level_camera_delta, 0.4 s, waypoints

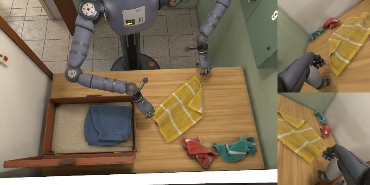R 25 1267 366, 0 100 0, 76 0 -65, 45, tips 15 17 124, 21 77 125, 4 77 125, -12 78 122, -27 80 109. L 375 1284 643, 0 100 0, -36 0 93, 46, tips 15 -17 124, 21 -77 125, 4 -77 126, -13 -77 122, -27 -79 109. Base. Camera 1402, -2 94 35, 100 2 0

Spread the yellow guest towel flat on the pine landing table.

R514517499500504499485t500505500i500496500m500497500r500496500l500496500 L500516492500492500484t500494500i500504500m500503500r500503500l500503500 B500500500
